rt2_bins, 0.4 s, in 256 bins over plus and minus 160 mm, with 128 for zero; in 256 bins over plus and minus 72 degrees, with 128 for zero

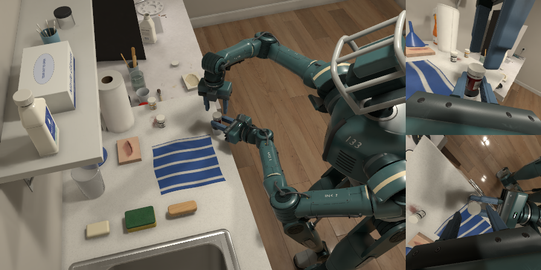R 426 -334 131, -1 0 -100, -87 50 1, 56. L 426 -332 70, 63 -77 -14, -77 -63 -1, 28. Camera 633 722 1196, -9 -66 -74, -97 21 -7

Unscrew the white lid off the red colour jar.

0 128 129 112 128 128 128 124 128 128 128 128 128 128 254
